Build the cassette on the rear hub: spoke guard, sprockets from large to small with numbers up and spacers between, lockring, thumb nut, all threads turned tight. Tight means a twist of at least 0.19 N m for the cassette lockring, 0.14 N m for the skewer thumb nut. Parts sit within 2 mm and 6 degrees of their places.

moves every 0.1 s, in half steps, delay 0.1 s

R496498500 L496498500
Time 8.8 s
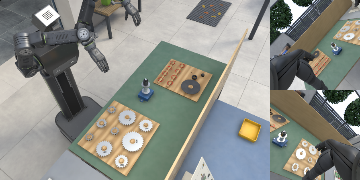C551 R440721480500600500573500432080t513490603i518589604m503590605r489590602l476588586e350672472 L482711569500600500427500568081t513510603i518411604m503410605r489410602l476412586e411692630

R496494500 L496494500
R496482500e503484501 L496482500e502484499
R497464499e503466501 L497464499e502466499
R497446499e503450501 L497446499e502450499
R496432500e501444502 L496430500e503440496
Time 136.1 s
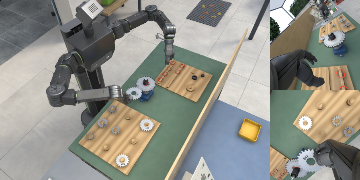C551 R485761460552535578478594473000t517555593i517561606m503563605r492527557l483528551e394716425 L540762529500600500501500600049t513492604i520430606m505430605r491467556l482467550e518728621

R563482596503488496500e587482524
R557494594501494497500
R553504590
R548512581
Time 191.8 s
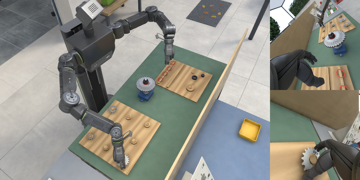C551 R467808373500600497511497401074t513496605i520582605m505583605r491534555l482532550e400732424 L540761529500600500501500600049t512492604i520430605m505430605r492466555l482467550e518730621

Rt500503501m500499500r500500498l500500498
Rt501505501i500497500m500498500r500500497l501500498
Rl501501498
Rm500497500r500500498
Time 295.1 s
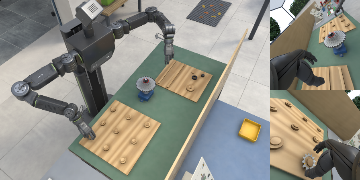C551 R415803413502600499573498431059t512504604i520575605m505576605r492534556l482533550e328735446 L540761529501600500501500600049t513491605i520430606m505430605r491466555l482467550e518732621

R498530501
R496522502
hold
R498504501
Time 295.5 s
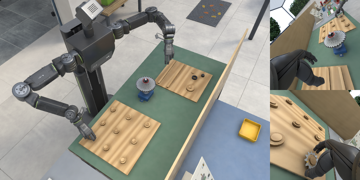C551 R415808413502600499573498431059t512504604i520575605m505576605r492534556l482533550e329735445 L540761529501600500501500600049t513491605i520430606m505430605r491466555l482467550e518732621

hold
hold
hold
Rt500505500i500495500m500495500
hold
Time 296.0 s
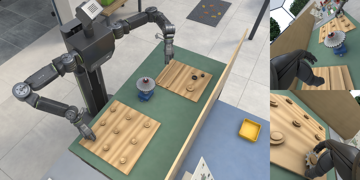C551 R415808413502600499573498431057t512505604i520574605m505574605r492534556l482533550e329735445 L540761529501600500501500600049t513491605i520430606m505430605r491466555l482467550e518732621

Rt500505500i500495500m500495500
Ri500498500m500499500r500500499
Rt500504500i500498500m500498500r500500498l500500498
Rt500505500i500498500r500500497l501500498
Rm500498500l501500498
Ri500497500m500497500r500500498l501501498
Rr500501498
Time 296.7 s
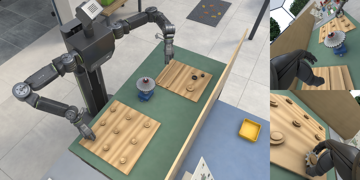C551 R415808413502600499573498431049t512509605i520570605m505570605r492534552l483533547e329735445 L540761529501600500501500600049t513491605i520430606m505430605r491466555l482467550e518732621

Rl500501499
R498492501
R498480501
R498470501
R499464503
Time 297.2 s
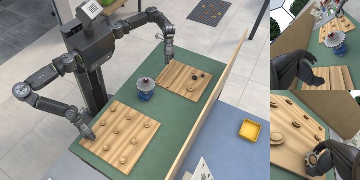C551 R415805413502600499573498431049t512509605i520570605m505570606r492534551l482534547e328735446 L540761529501600500501500600049t513491605i520430606m505430605r491466555l482467550e518732621

R499468503
R498478501
hold
hold
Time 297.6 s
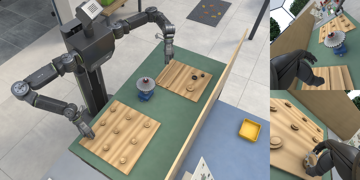C551 R415802413502600499573498432049t512509605i520570605m505570606r492534551l482534547e327734447 L540761529501600500501500600049t513491605i520430606m505430605r491466555l482467550e518732621

hold
hold
R510492510499496498500
R524486524499492498500
R542476541500486500500
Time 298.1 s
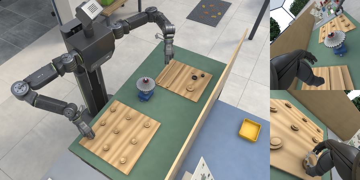C551 R416801414502600498574497433049t512509605i520570605m505570606r492534551l482534547e328734447 L540761529501600500501500600049t513491605i520430606m505430605r491466555l482467550e518732621

R557468556500480500500t501505500
R574458571500476500500
R586452581500472500500
R593448589500470500500
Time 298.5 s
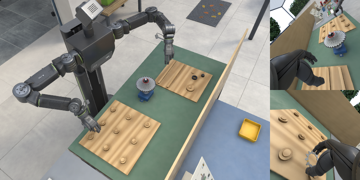C551 R427795424502600499581497442048t513509605i520570605m505570606r492534551l482534547e333735442 L540761529501600500500500600049t513491605i520430606m505430605r491466555l482467550e518732621

R594446591500468500500
R596444591500468500500e591492438
R595444592500466500500e603486438
R596446591500466500500e613480444
